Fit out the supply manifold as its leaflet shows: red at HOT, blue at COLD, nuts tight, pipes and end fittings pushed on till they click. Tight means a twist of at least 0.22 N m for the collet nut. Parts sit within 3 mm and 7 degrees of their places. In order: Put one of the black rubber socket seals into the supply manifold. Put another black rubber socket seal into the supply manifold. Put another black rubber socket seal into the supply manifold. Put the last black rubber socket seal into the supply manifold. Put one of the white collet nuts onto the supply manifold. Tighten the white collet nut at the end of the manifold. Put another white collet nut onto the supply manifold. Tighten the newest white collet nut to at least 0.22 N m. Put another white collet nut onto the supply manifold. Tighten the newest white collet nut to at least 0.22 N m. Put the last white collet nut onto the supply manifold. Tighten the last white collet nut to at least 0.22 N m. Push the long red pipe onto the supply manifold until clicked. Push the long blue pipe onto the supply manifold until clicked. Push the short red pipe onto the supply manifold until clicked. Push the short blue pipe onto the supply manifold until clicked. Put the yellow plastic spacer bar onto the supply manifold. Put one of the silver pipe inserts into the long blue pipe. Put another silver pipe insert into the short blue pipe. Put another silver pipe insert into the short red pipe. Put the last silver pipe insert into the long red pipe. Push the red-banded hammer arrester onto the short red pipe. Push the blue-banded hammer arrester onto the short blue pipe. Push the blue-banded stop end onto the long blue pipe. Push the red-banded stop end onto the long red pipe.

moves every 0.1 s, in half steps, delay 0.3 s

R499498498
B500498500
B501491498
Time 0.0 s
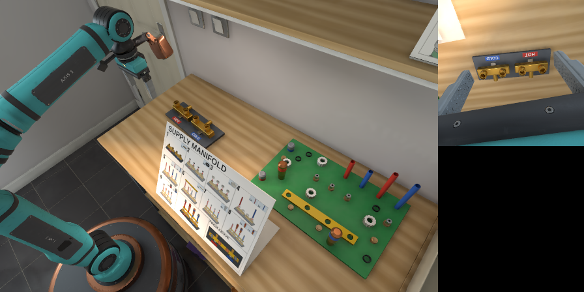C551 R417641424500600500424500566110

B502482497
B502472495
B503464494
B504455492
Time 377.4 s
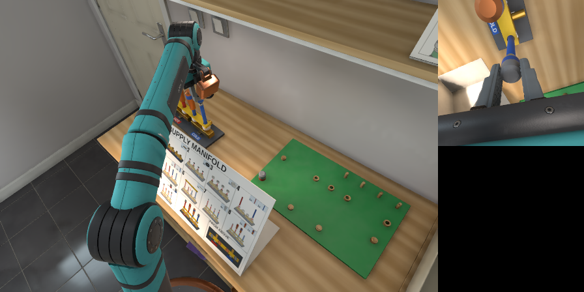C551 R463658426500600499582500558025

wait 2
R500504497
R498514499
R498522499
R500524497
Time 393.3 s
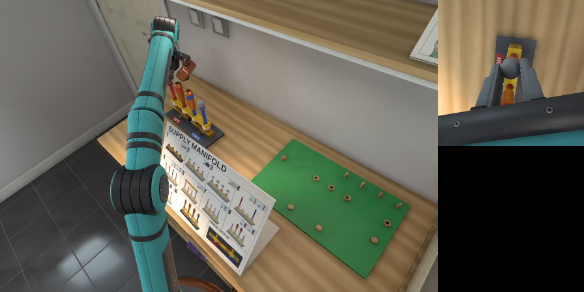C551 R427664467476596513547500588025

hold
hold
R501504497
R501508497
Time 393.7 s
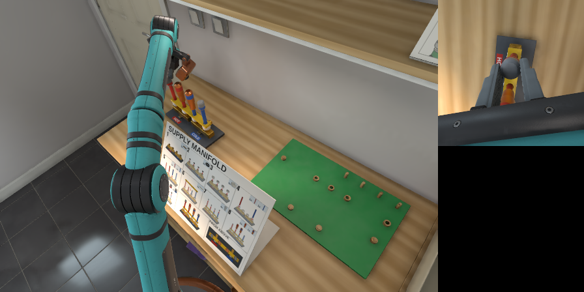C551 R427664467476596513547500588025

R501512497
R499514498
hold
hold
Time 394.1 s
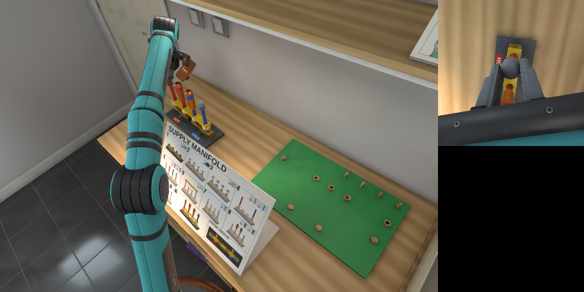C551 R427664467476596514547499588025

R498508501498500501513
R498504501
hold
R499502498
hold
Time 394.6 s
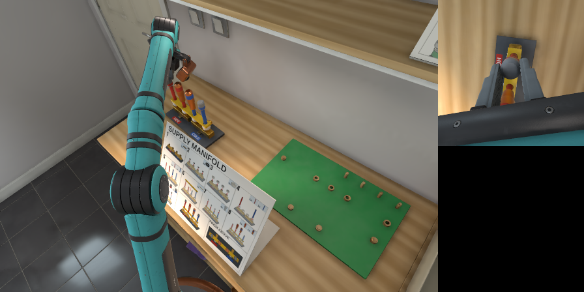C551 R427664467475596514547500588025

hold
hold
hold
hold
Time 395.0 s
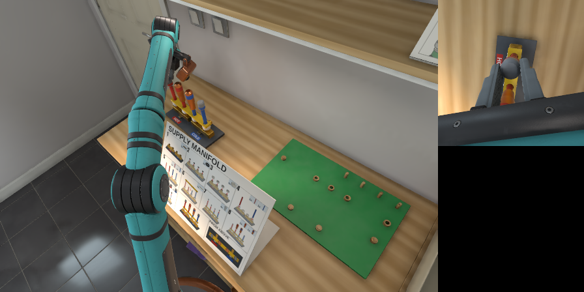C551 R427664467475596513547500588026

hold
R499478498
R499456498
R500436496500500496500
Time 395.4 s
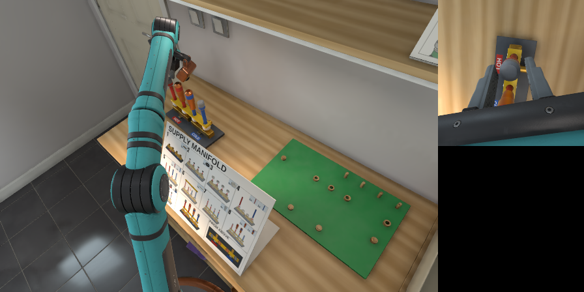C551 R427665467475596513547500588038

R499434494499500494500
R486452491495500491500
R469476489493500488532
R440496482490500481500
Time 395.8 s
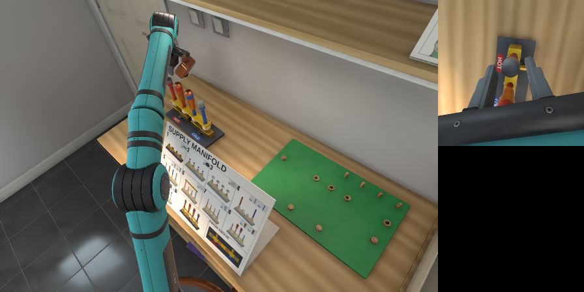C551 R427659467476596513547500588038

R416500475486500474500
R399500468485500472500
R393502467486500474500
R396502467491500482500
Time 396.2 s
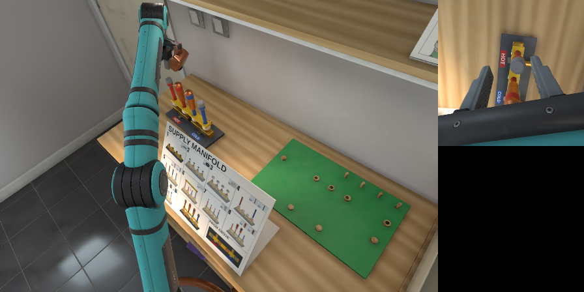C551 R423654466483598509547500588063

R407502471
R429502477
R452500483
R475498491
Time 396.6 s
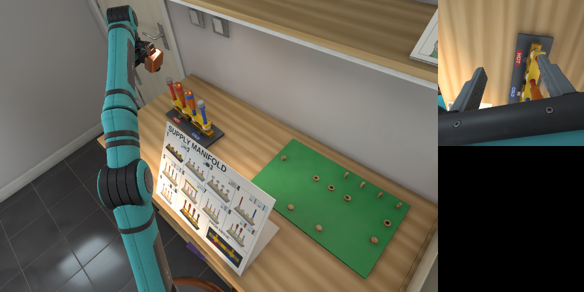C551 R404654460499600501547499588070

R490498494500500500500
hold
hold
hold
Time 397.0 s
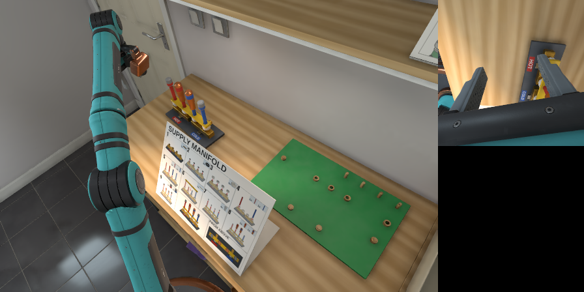C551 R394655458500600500547500588070

hold
R499496498
hold
hold
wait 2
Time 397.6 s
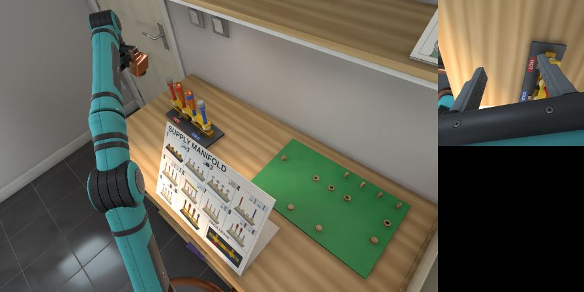C551 R394655458500600500548500588070

hold
hold
hold
hold
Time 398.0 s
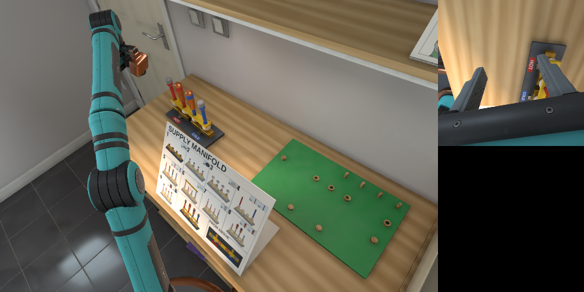C551 R394655458500600500548500588070

hold
hold
hold
hold
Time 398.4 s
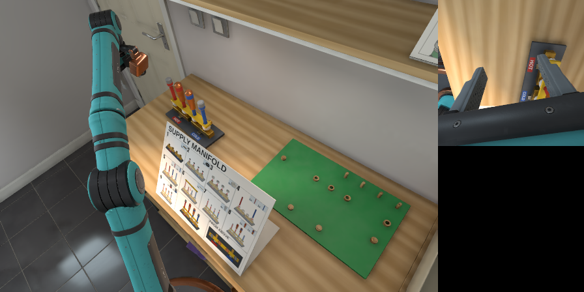C551 R394655458500600500548500588070

done
